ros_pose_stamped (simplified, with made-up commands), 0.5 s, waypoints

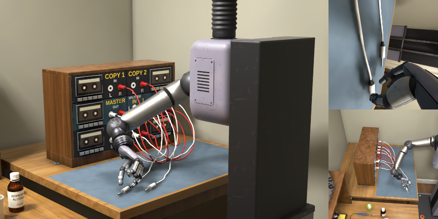R 332 105 826, -24 64 -73, -94 -35 0, 14, tips 12 20 105, 13 58 105, 5 36 62, -8 34 56. Base. Camera -802 1023 1334, 71 -68 -19, -69 -72 0
pose: {position: {x: 0.3315, y: 0.1048, z: 0.8259}, orientation: {x: -0.765, y: 0.529, z: 0.303, w: 0.208}}
gripper: {position: 0.0144}
thumb: {thumb_x: 0.0125, thumb_y: 0.0204, thumb_z: 0.1046}
index: {index_x: 0.0129, index_y: 0.0584, index_z: 0.1052}
middle: {middle_x: 0.0053, middle_y: 0.0364, middle_z: 0.0624}
ring: {ring_x: -0.0083, ring_y: 0.0336, ring_z: 0.0555}
base: {forward: 0.0000, left: 0.0000, turn_left: 0.000}

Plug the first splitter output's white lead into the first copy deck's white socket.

pose: {position: {x: 0.3316, y: 0.1050, z: 0.8094}, orientation: {x: -0.764, y: 0.531, z: 0.302, w: 0.209}}
gripper: {position: 0.0125}
thumb: {thumb_x: 0.0127, thumb_y: 0.0230, thumb_z: 0.1046}
index: {index_x: 0.0127, index_y: 0.0567, index_z: 0.1051}
middle: {middle_x: 0.0052, middle_y: 0.0367, middle_z: 0.0620}
ring: {ring_x: -0.0083, ring_y: 0.0336, ring_z: 0.0556}
base: {forward: 0.0003, left: 0.0000, turn_left: 0.000}
